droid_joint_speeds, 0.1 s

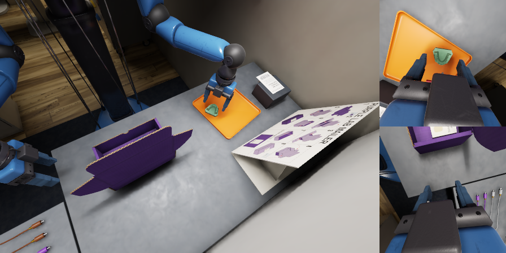R joints 15 3 106 17 -103 -99, 471 -252 131, 17 26 -95, 99 -3 16, 60. L joints 23 9 89 8 -97 -82, 474 353 72, 7 -12 -99, -86 -51 0, 77. Torso joints 829. Base. Camera 764 -6 678, -36 30 -88, 52 85 8

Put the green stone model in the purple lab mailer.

[0.02, 0.00, 0.00, 0.01, 0.00, -0.01, 0.36, -0.03, -0.02, -0.14, -0.01, 0.17, 0.04, 0.18, -0.001, 0.000, 0.000, 0.00]
